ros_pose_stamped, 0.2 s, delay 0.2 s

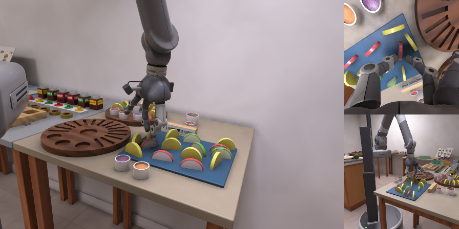R 305 -399 79, 10 2 -99, 97 21 11, 16, tips 0 -20 176, 30 124 157, 0 19 178, -30 124 157. Base. Camera -326 -196 333, 88 -38 -29, -38 -92 7
pose: {position: {x: 0.3052, y: -0.3995, z: 0.0794}, orientation: {x: 0.628, y: 0.776, z: 0.042, w: 0.033}}
gripper: {position: 0.0158}
thumb: {thumb_x: 0.0000, thumb_y: -0.0205, thumb_z: 0.1759}
index: {index_x: 0.0303, index_y: 0.1244, index_z: 0.1571}
middle: {middle_x: 0.0000, middle_y: 0.0186, middle_z: 0.1783}
ring: {ring_x: -0.0303, ring_y: 0.1244, ring_z: 0.1571}
base: {forward: 0.0000, left: 0.0000, turn_left: 0.000}

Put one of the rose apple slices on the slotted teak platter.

pose: {position: {x: 0.3061, y: -0.3989, z: 0.0660}, orientation: {x: 0.630, y: 0.775, z: 0.042, w: 0.033}}
thumb: {thumb_x: 0.0000, thumb_y: -0.0204, thumb_z: 0.1760}
index: {index_x: 0.0303, index_y: 0.1247, index_z: 0.1568}
middle: {middle_x: 0.0000, middle_y: 0.0183, middle_z: 0.1784}
ring: {ring_x: -0.0303, ring_y: 0.1247, ring_z: 0.1568}
